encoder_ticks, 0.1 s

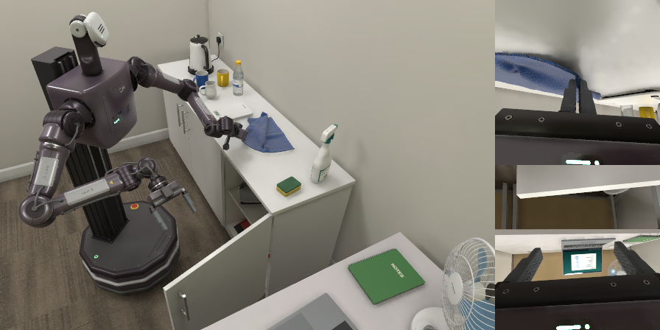R joints 13 60 -38 131 11 -86 72, 508 -290 876, 71 -41 -57, 50 87 0, 110. L joints 39 46 -66 93 56 -110 63, 525 382 776, 17 69 -71, -97 24 0, 4. Torso joints 626. Camera 952 -1010 1802, -21 74 -64, 96 29 2
2199,2727,1621,3538,2170,1065,2866,110,2491,2572,1298,3111,2686,798,2766,4,626

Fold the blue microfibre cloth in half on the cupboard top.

2199,2727,1621,3538,2170,1065,2866,110,2501,2568,1314,3108,2676,806,2744,2,626
